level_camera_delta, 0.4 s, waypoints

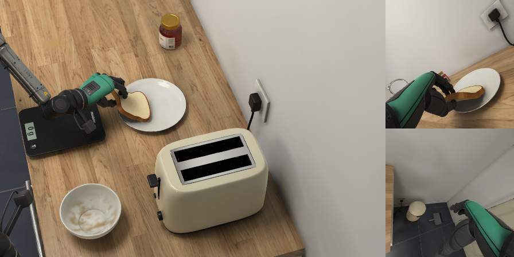R -213 1090 442, 0 100 0, 89 0 -46, 96, tips 15 -12 123, 21 106 124, 4 106 125, -13 107 122, -28 104 102. L -161 1377 1166, 40 83 39, -58 56 -59, 12, tips 15 -33 124, 24 -59 125, 6 -60 125, -10 -40 66, -22 -39 60. Camera 1442, 3 79 61, 100 -3 0

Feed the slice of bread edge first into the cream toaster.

R500500500 L515475500498508517493t500496499i499504499m500504499r500500495l501500496
